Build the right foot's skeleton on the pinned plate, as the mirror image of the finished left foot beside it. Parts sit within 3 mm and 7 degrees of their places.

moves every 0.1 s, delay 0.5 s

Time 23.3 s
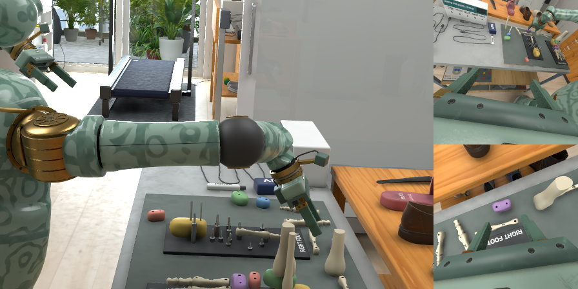C517 R565648578553585494490499401066e513581514 L403596671579557478480490402110e300596658

hold
R499500500
hold
R500501500
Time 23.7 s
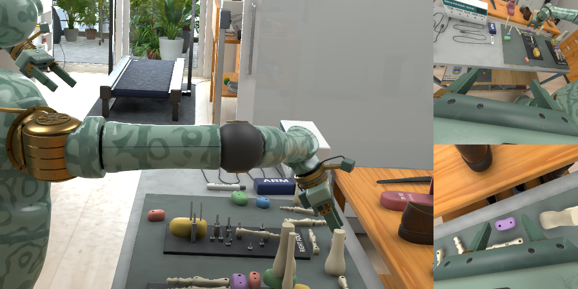C517 R575649577551586495490500401066e513585518 L403596671579557478480490402110e300596658

R500504502500499500500
R500509504
R500513504500499500500e500504506
R500515502e500504505
R500512499
R500506499
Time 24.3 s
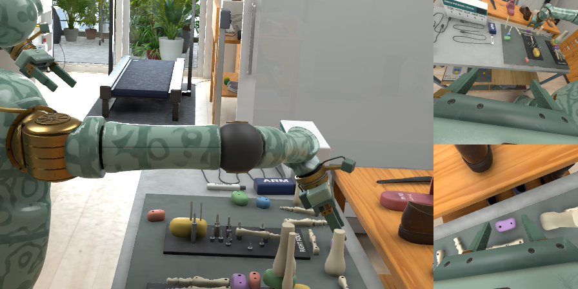C517 R575650578551586495490500401066e513585518 L403596671579557478480490402110e300596658

R500502499
hold
hold
R500499500500500500460
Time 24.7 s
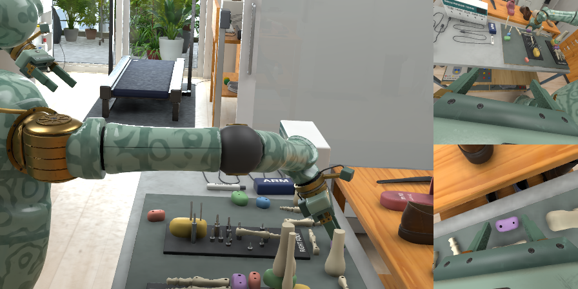C517 R575656579551586495491500400066e513587521 L404596671579557478480490402110e300597658

R500499500500500500460
R499500500500500500460
R499500500500500500490
R500500499500500500490
R500500499500500500490
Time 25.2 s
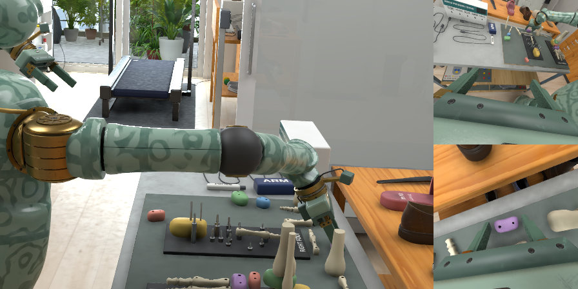C517 R576657579551586495491500400066e513588521 L403596671579557478480490402110e300597658

hold
hold
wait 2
R497488500
R492476501
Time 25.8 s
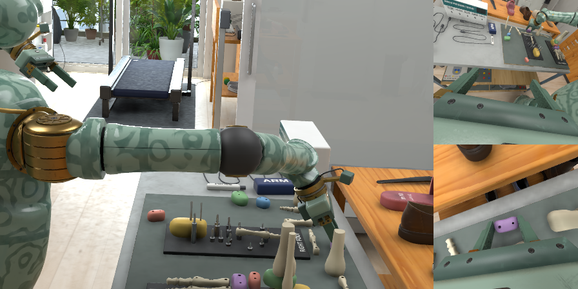C517 R576657579551586495491500400050e513588521 L403596671579557478480490402110e300597658

R479470504
R464472507500499500500
R453478509
R448485509500499501500
R445491510
R444494510500499501500
